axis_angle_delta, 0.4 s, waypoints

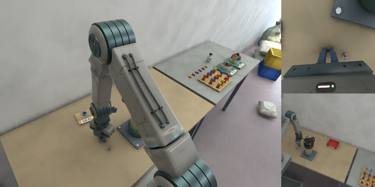R 471 -74 793, 0 0 -100, -97 -24 0, 13. Base. Camera 65 210 1529, 45 -61 -65, -75 -66 10

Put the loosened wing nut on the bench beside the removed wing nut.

position: 0.0 0.0 0.3; rotation: 0.80 0.16 0.57 0.1; gripper: 4.1
base: 0.0 0.0 0.0
